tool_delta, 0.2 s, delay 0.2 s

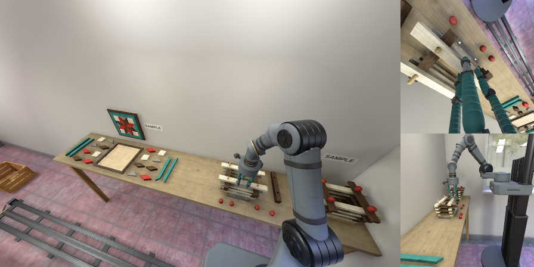R 248 725 418, 0 100 0, -28 0 -96, 40. Base. Camera 868, 0 64 77, 100 0 0

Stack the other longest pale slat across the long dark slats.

R500500517500500500491 B500500500
